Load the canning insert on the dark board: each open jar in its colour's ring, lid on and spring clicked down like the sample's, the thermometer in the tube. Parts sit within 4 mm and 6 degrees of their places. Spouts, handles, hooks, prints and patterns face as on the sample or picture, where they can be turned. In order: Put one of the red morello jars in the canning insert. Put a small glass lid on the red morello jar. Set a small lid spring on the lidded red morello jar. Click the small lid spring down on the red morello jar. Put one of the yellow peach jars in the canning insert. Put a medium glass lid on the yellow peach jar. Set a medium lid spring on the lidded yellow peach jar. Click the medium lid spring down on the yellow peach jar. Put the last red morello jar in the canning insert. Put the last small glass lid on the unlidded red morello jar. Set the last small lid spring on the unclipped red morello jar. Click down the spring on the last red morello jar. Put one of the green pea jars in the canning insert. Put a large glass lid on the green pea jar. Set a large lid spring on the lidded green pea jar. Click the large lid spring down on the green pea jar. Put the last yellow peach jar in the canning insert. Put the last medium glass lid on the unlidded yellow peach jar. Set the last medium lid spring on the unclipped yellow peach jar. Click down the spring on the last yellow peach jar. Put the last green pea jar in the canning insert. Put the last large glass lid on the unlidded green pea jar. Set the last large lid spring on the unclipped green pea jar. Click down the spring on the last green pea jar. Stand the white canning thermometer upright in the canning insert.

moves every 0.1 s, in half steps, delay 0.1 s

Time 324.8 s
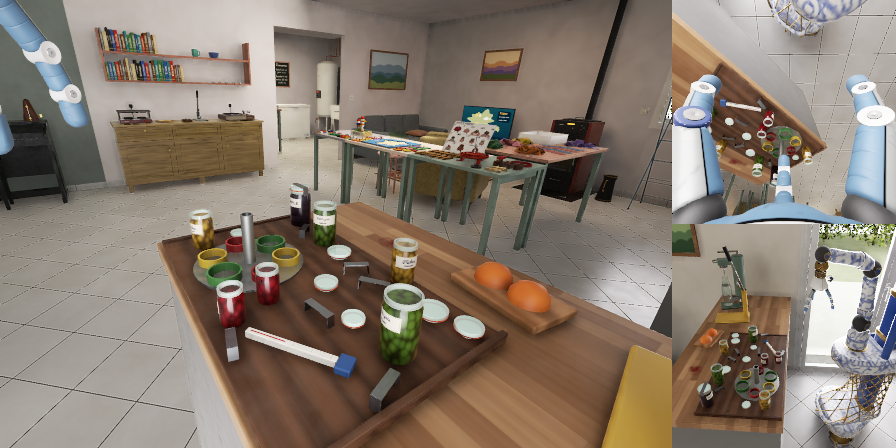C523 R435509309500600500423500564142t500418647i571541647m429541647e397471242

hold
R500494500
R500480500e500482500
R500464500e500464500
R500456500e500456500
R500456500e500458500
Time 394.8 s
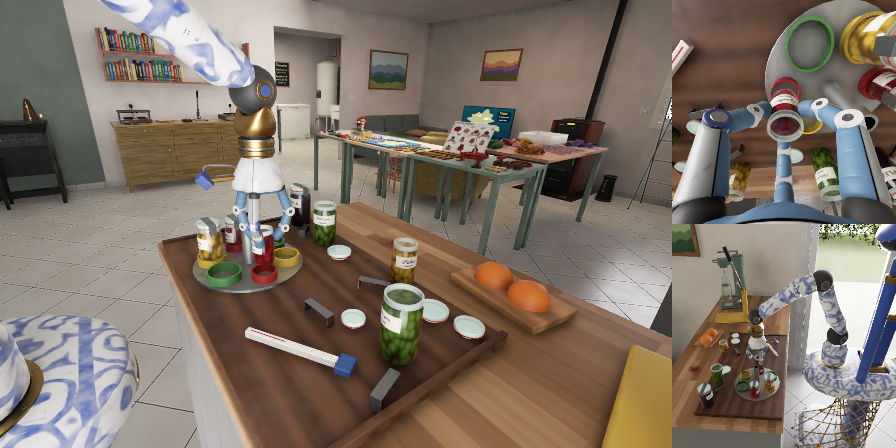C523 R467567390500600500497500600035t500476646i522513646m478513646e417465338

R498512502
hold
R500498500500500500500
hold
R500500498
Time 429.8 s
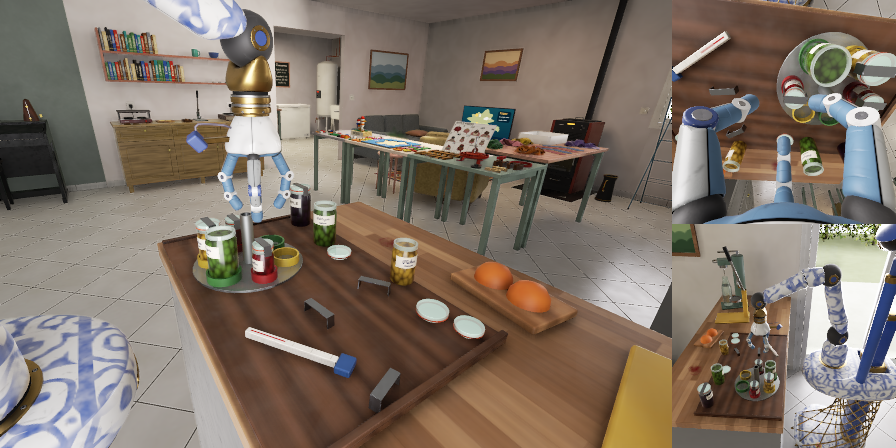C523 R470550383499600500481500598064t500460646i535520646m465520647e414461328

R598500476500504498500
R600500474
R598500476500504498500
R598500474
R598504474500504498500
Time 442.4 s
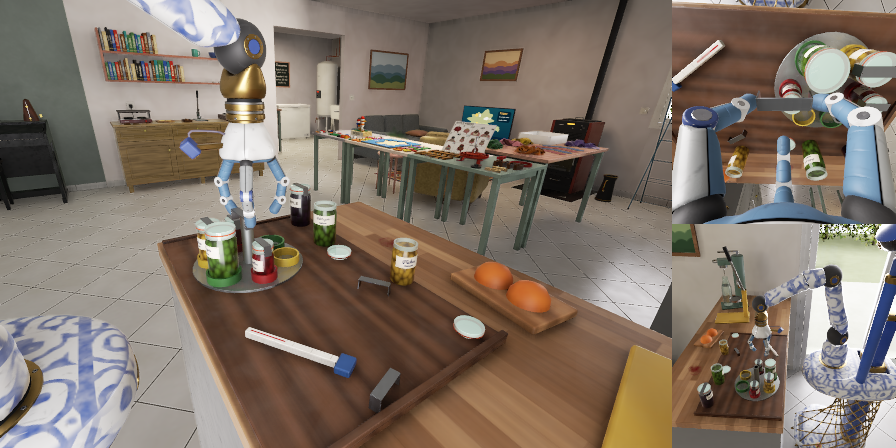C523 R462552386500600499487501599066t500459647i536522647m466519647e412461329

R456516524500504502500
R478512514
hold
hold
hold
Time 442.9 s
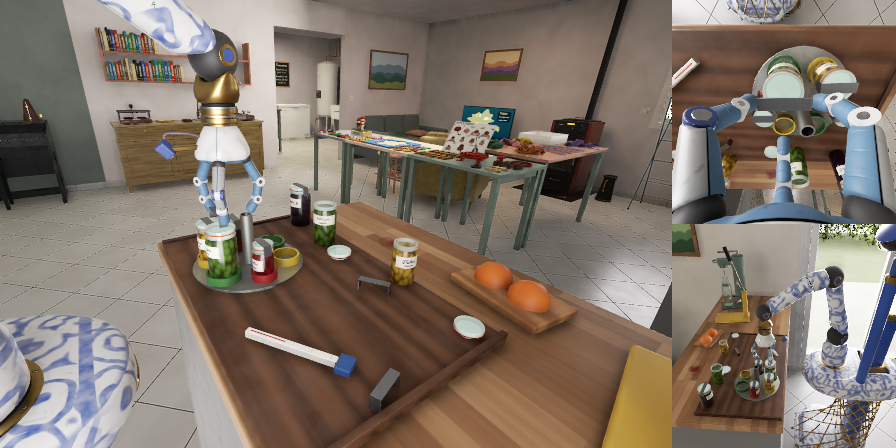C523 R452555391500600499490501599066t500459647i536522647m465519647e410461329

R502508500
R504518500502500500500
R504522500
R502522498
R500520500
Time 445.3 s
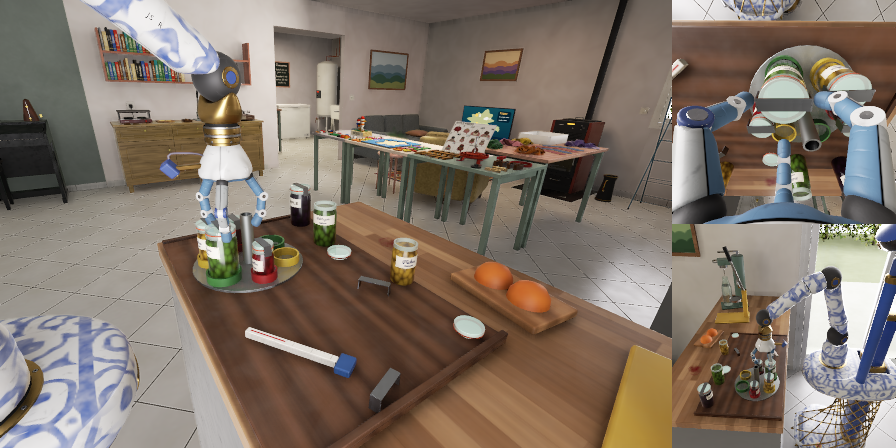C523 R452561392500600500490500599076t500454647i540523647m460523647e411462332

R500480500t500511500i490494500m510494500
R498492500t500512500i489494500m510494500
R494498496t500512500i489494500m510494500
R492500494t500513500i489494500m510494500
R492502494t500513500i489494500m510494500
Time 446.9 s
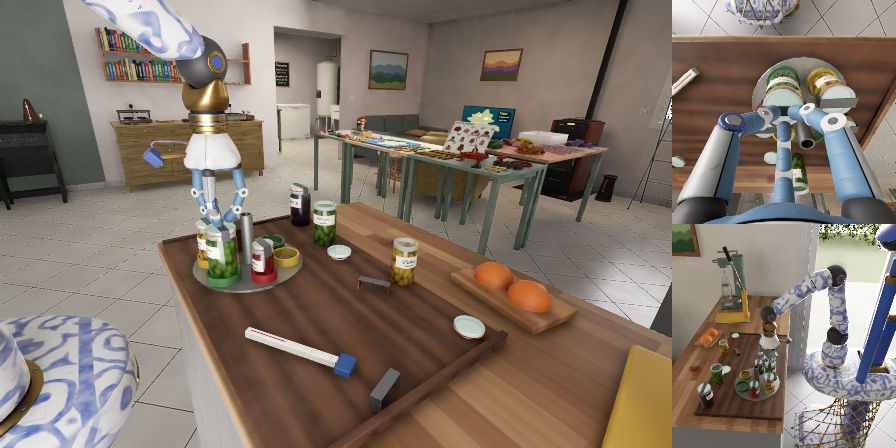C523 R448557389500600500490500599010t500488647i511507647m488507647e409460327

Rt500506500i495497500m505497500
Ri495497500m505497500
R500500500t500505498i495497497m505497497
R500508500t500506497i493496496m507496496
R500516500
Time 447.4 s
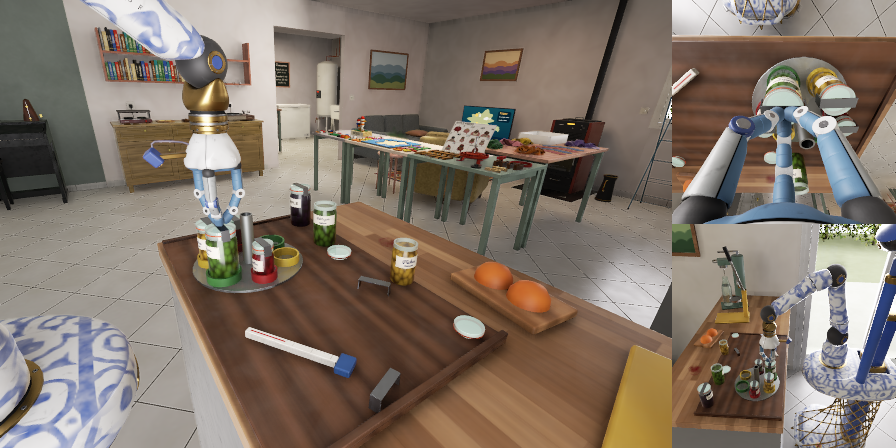C523 R448557389500600500490500599000t500493648i507504648m493504648e409460327

R500520500t500507497i491495496m508495496
R500528500t500508496i490494495m509494495
hold
hold
R502528500
hold
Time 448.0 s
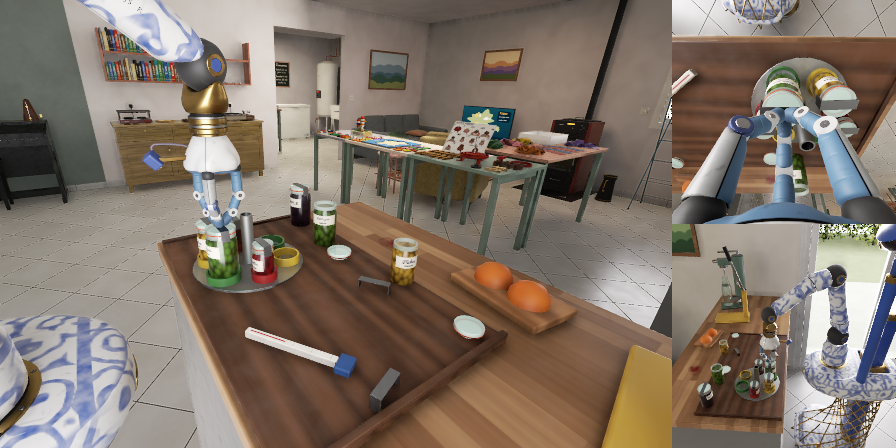C523 R448558389500600501490499599000t500494647i506504647m494504647e409460327

R502526500
R502514500t500506497i492495496m507495496
R502500500t500505498i493495497
R502494500t500495500i503501499m497501499
R500490500t500480501i521511501m479512501
R504492502t500464500i532518500m473516500
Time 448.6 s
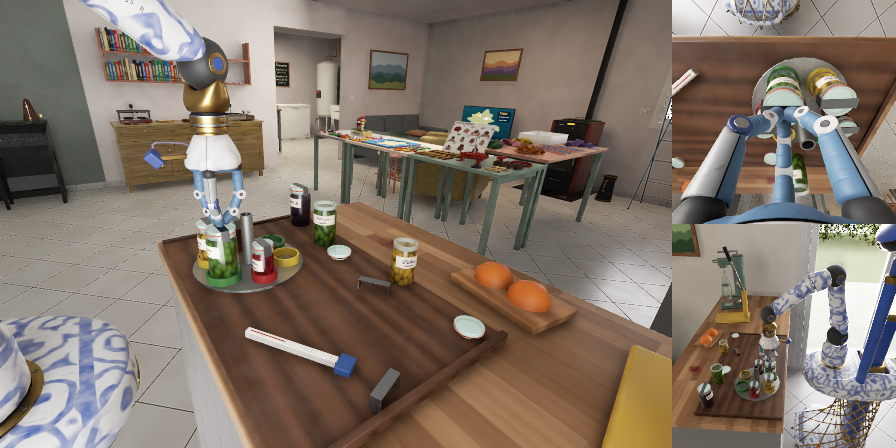C523 R448557389500600500490500599002t500491647i508504647m492505647e409461327

R508496506t500471500i529517500m471517500
R508500506t500479498
R508500506
R510500506i503502499m496502499
R510500506
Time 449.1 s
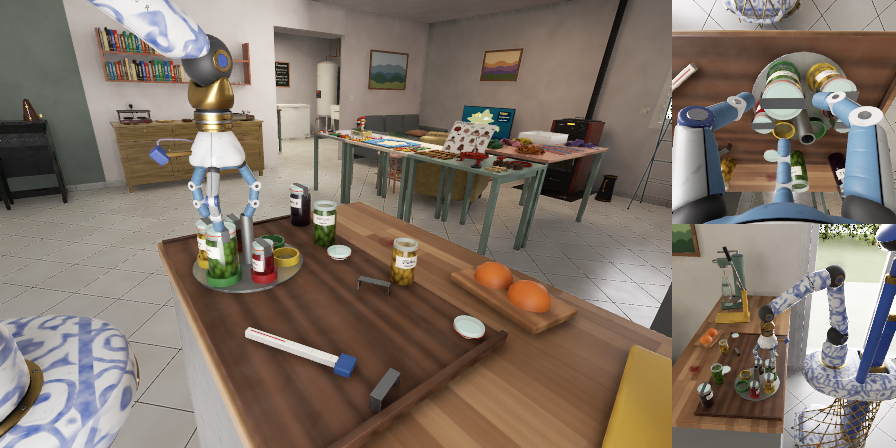C523 R450556390500600500490500599075t500454647i539523647m461523647e409461328

R508500506
R508500506
R506504504
R502508500
R500520498
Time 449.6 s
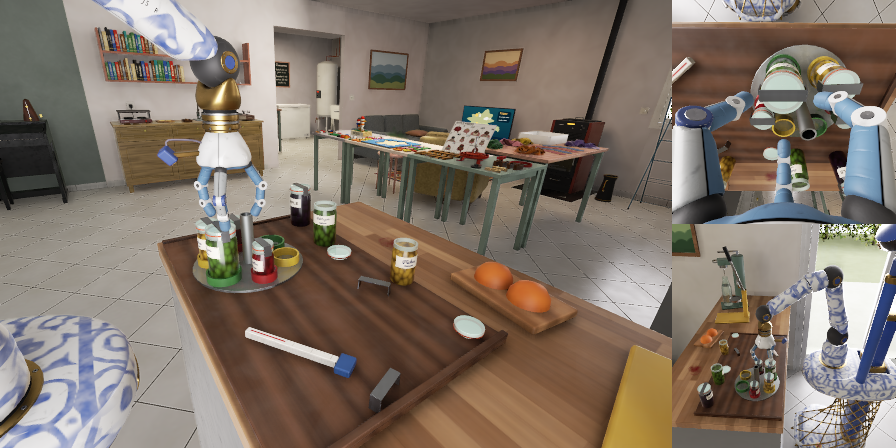C523 R452557392500600500490500599077t500453646i540523647m460523647e411461330

R500530500t500503500i498499500m502499500
R500526502t500505500i496498500m504497500e498504516
R500514500t500505500
Rt500502500i497498500m503498500
R500498498t500502500i497498500m503499500
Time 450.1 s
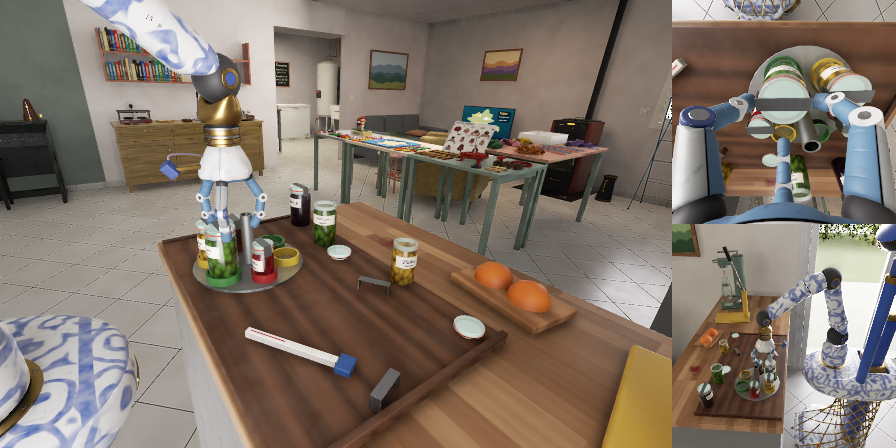C523 R452563392500600500490500599069t500457646i537522647m463521647e411462333

R500492500t500502500i497498500m503499500
R500488500t500503500
R500490500i497498499m502499499
hold
hold
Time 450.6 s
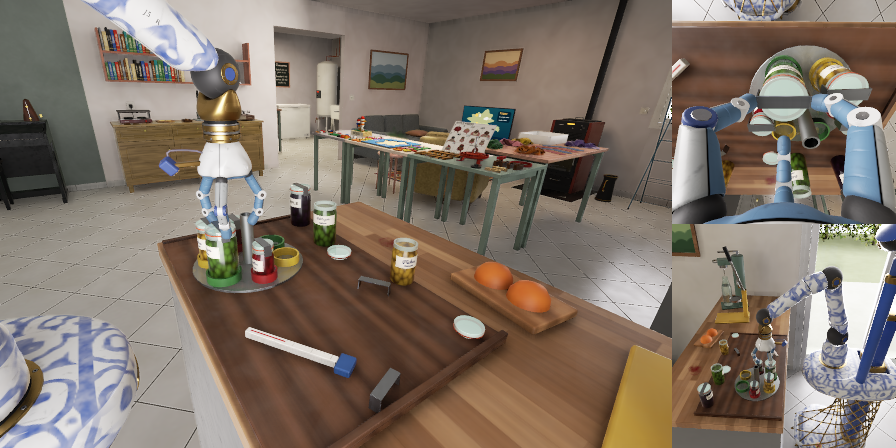C523 R452561392500600500490500599065t500458647i535521647m467519646e410462332

R500496500t500502500i499498500
R500494500t500501500i500499500
Rt500499500i501500500m499501500
Ri501501500m498501501
Rt500498500i502501500m497501501
Rt500497500i503502500m497502500
Rt500496500i503502500m496502500
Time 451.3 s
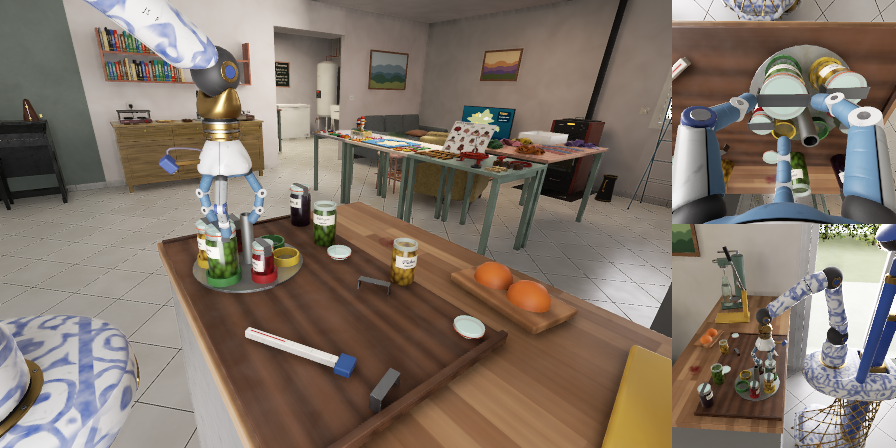C523 R452560392500600500490500599070t500456647i538522647m465520647e410462332

R500498500m496503500
R500486500t500499500
R502472500t500503500i498498500m502499500
R516476500500498500500t500505500i496497500m504497500
R538486500t500505500
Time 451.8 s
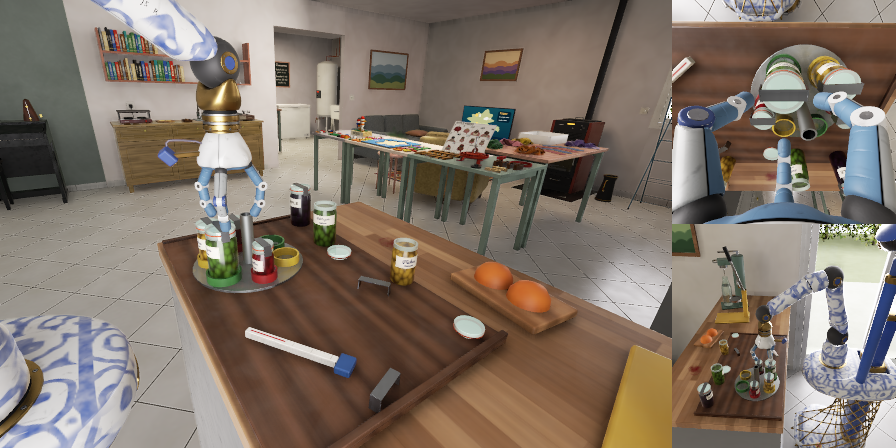C523 R453556392500600500489500599073t500455647i539523647m462522646e410461331

R570494500500498500500t500506500i496497500m504497500
R596498500500496500500t500502500i498499500m502499500
R608500500500494500500t500503499i496498499m503498499
R610502500500494500500i499499500m501500500
R610500500500496498500t500503500i497498500m503499500
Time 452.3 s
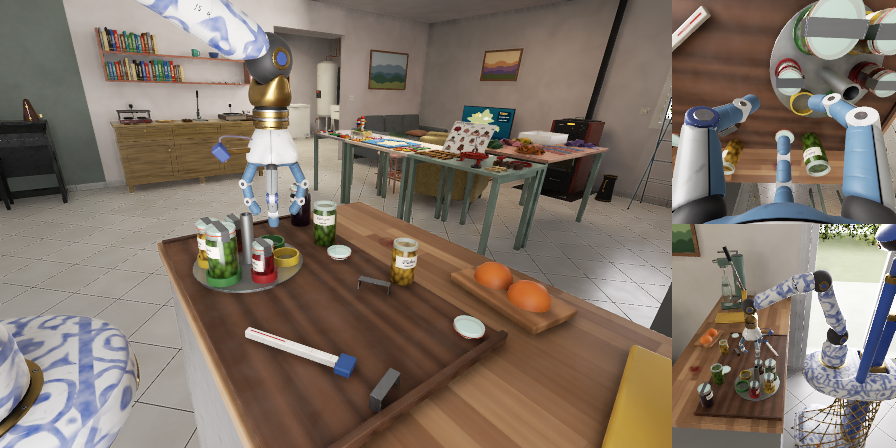C523 R475555392499600500485500599061t500461647i534519646m467519646e418465338

R610500502500496498500t500501500i499500500m500500501
R610500502500496498500
R610502500500496498500
R608502500502494498500
R610502500502494498500
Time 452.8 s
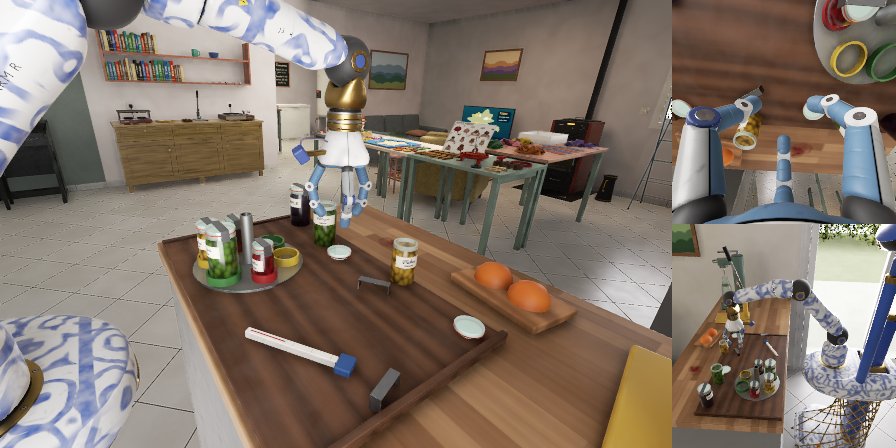C523 R509555393499600499480500598059t500463646i532519646m467519647e442481350

R610508502502496498500
R606520502500496498500
R584532500500496498500
R558538500
R530524502
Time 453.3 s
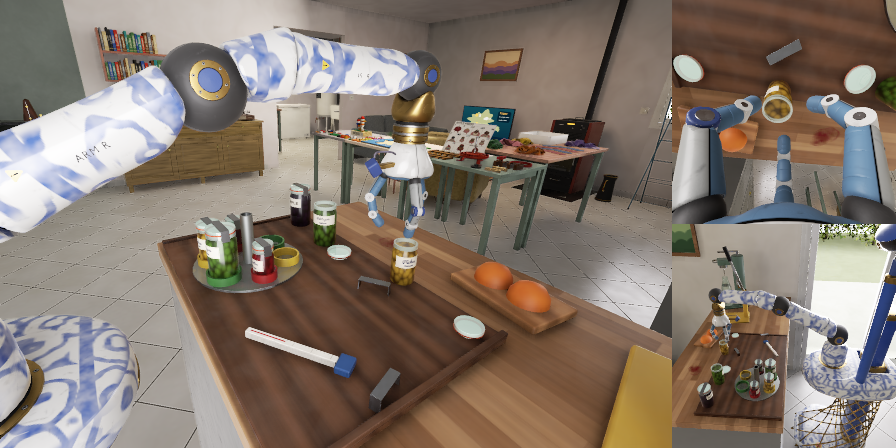C523 R532560393499600499477501597059t500463646i532519646m467519647e461504352

hold
hold
hold
hold
R500500500
hold
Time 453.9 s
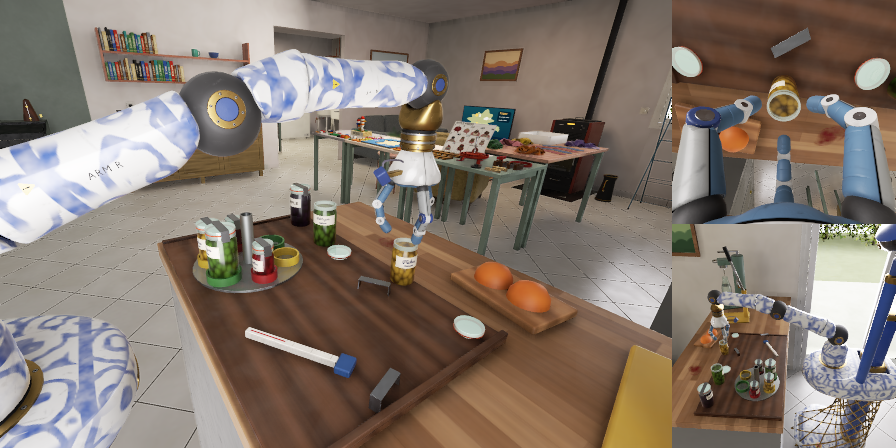C523 R534562393500600499477501597059t500463646i532519646m467519647e465511352

hold
R500532500
R500560500t500502500i498498500m503498499
R500554500t500504500i496497500m505497499
R500534500t500504500m505497500
R498516500t500504500i496498500m504498500
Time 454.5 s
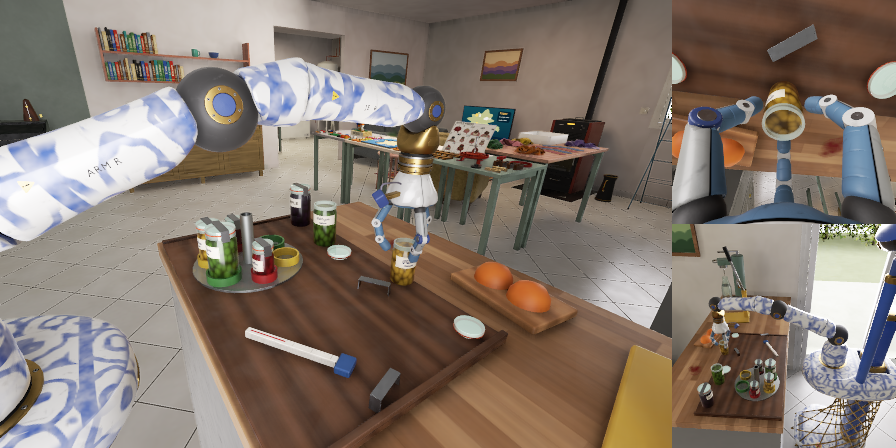C523 R534573393500600499477501597053t500465646i530517646m470517646e464510353

Rt500504500i496498500m504498500
Rt500504500i496498500m504498500
Rt500499500i496498500m501499500
Rt500503499i496498499m504497499
Rt500510497i488493496m513492495
Rt500517494i481489491m521489490
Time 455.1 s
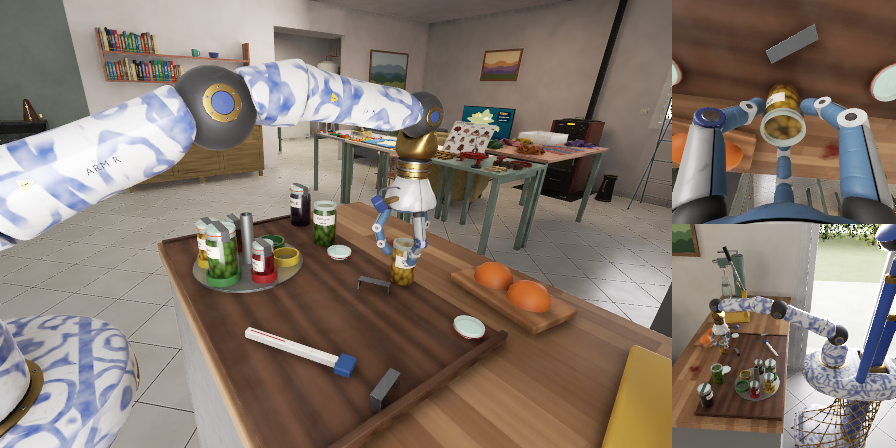C523 R534574394500600499477501597045t500468646i526515647m473515647e464509353

Rt500518493i479488490m522488489
R498496500
R488480502500506500500
R474462506500514500500
R458450510500524500500
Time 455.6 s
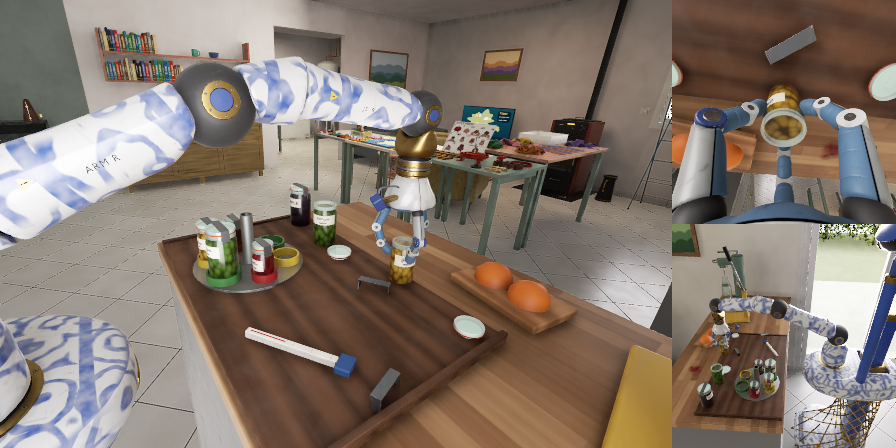C523 R533571394500600499480500598042t500470646i525514646m475515646e461505354

R446450514500530500500e448438510
R440466514500534500500e444442512
R438486514500534500500
R438496514500534502500
R440498514500534502500
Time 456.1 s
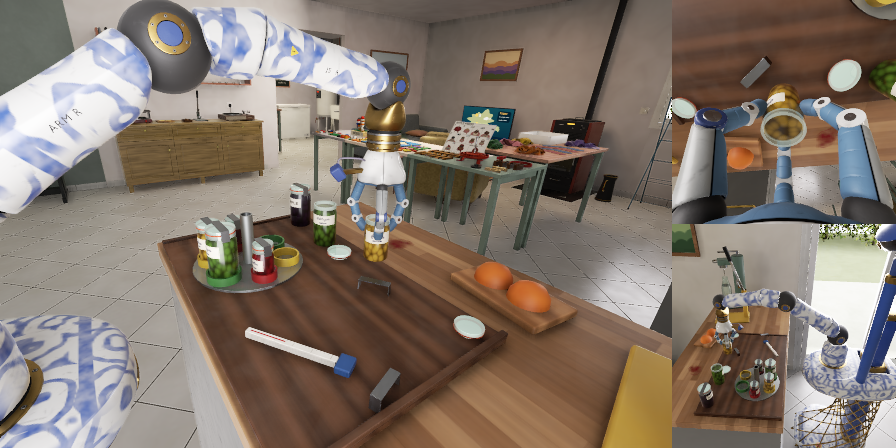C523 R519563397501600500507500600042t500470646i525514646m475515646e449492355

R440498516500534500500
R438498516500534500500
R438498514500532500500
R440498514500532502500
R440496514498534502500
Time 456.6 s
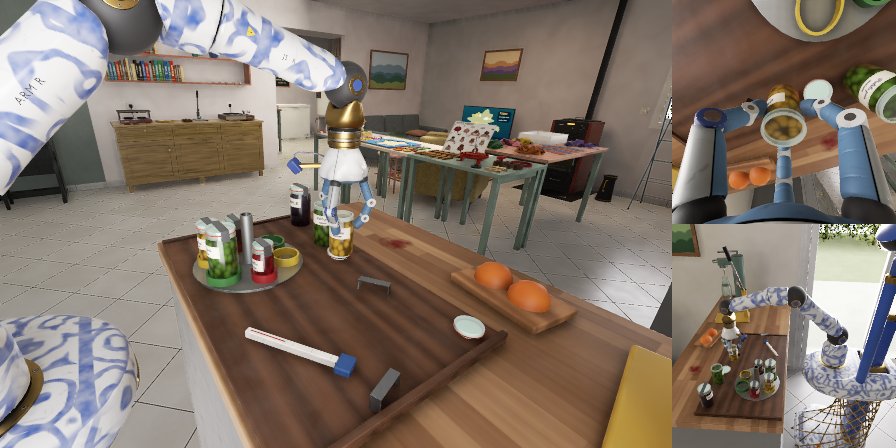C523 R502563401501600500538499592042t500470646i525514646m475515646e436482356

R440498516498534500500
R440498516500534500500m520487490
R440498514500534502500
R440498514500532502500
R442500514500532500500
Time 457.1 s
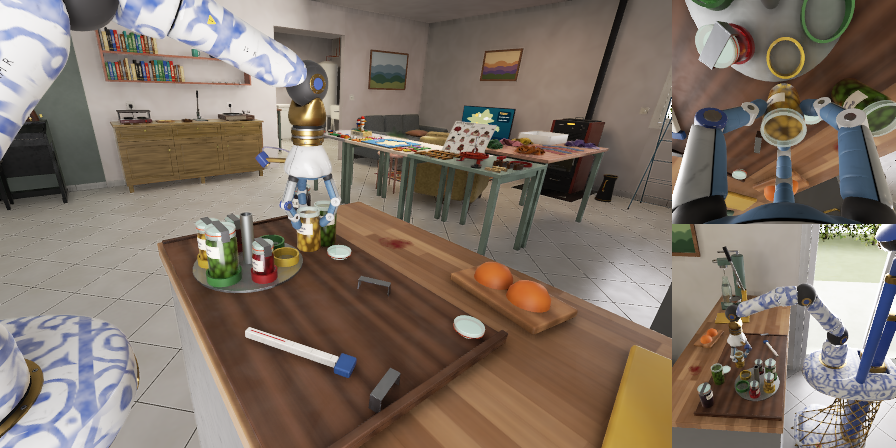C523 R483563405500600500569500573042t500470646i525514646m475515646e423476356

R452508512500526500500
R466514508500518502500
R484512502500510502500
hold
R500498500
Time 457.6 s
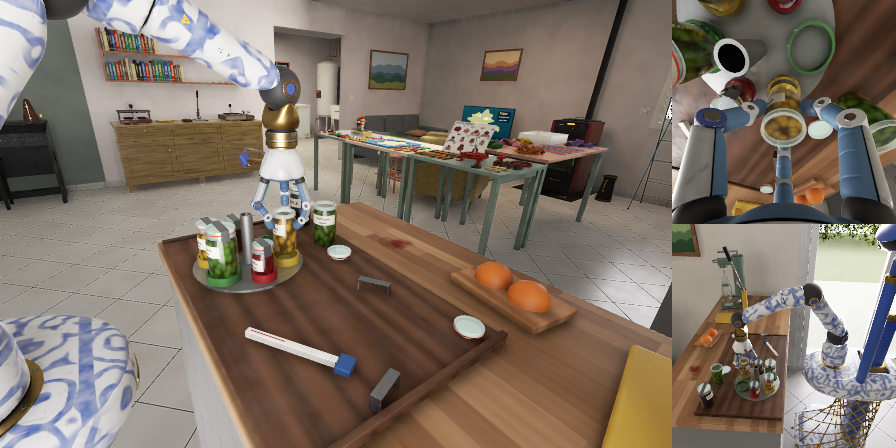C523 R474566408500600500581500559042t500470646i525514646m475515646e418475356

hold
R500500500
R500508498e494504508
R500516500e496506510
R500518500
R502518500
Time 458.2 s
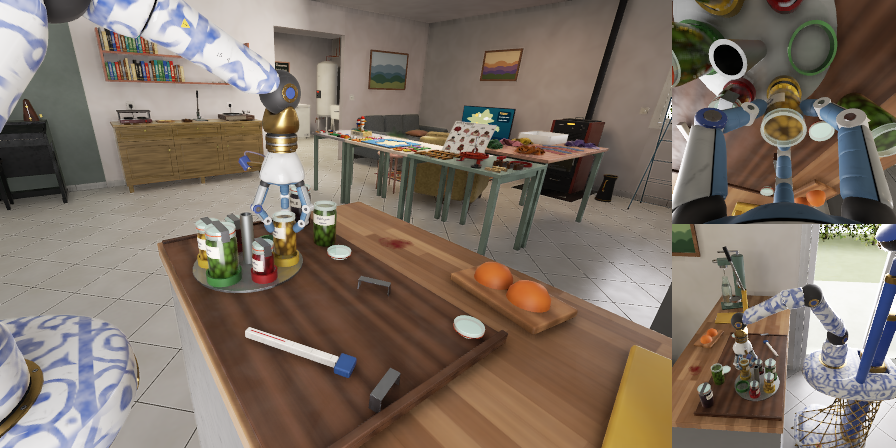C523 R474568408500600500581500559042t500470646i525514646m475515646e418476357

R500518500
R500516500
R500512498
R500508498
hold
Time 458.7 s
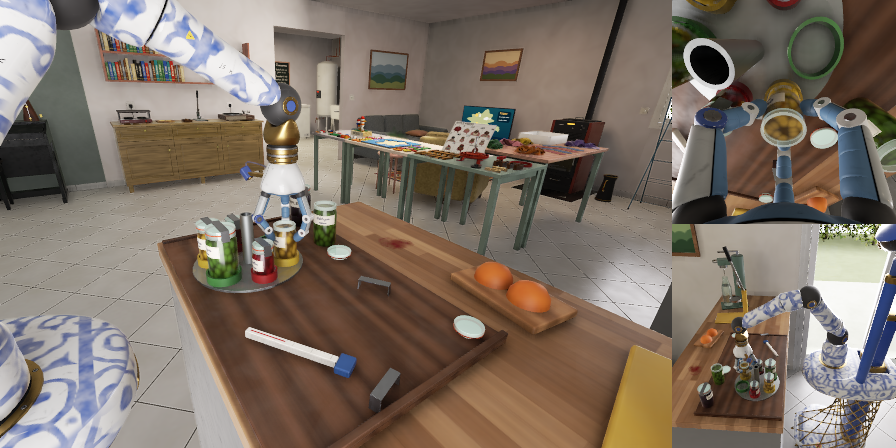C523 R474573408500600500581500559042t500470646i525514646m475515646e419477359

hold
Rt500512496i484491493m516490493
R500498500t500504499i494497498m506497498
Rt500499500i501500500m499500500
Rt500499500i501501500m499501500
Rt500499500i501501500m499501500
Rt500498500i502501500m499501500
Rt500495500i505503500m496502500
R500498500m496502500
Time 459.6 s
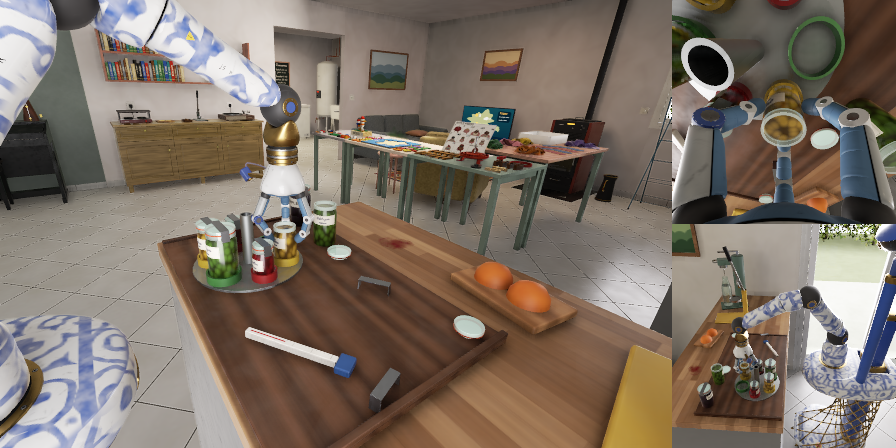C523 R474573408500600500581500559050t500466646i528517646m472517646e419477359

R500484500
R500466500
R502450498
R508442496500498500500
R528456482500494500500
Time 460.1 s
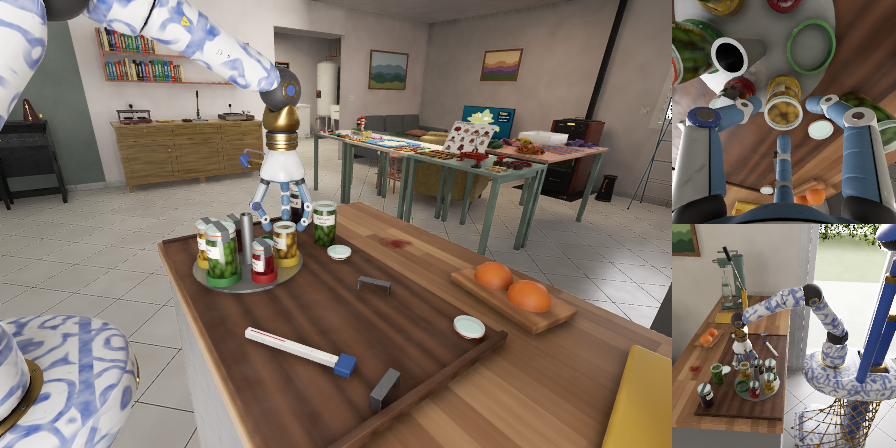C523 R475563407500600500580500560057t500463646i532519646m469518646e418474356

R552480466500492500500
R570496454500492500500
R576500448500490500500
R578500446500488500500
R580500446498488498500
